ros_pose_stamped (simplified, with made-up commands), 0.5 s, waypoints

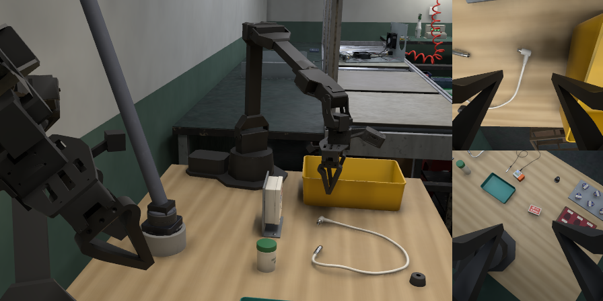R 233 -529 1112, 37 39 -84, 75 -66 3, 66. L 324 238 895, 3 -5 -100, -3 100 -5, 66. Camera 457 -894 1336, -31 90 -30, 94 33 0
right_pose: {position: {x: 0.2329, y: -0.5294, z: 1.1117}, orientation: {x: -0.872, y: -0.400, z: -0.262, w: 0.103}}
right_gripper: {position: 0.0660}
left_pose: {position: {x: 0.3244, y: 0.2376, z: 0.8953}, orientation: {x: -0.017, y: 0.999, z: -0.026, w: 0.016}}
left_gripper: {position: 0.0660}

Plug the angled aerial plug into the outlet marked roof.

right_pose: {position: {x: 0.2329, y: -0.5294, z: 1.1118}, orientation: {x: -0.872, y: -0.400, z: -0.261, w: 0.103}}
left_pose: {position: {x: 0.3170, y: 0.2168, z: 0.8821}, orientation: {x: 0.045, y: 0.999, z: -0.014, w: 0.026}}
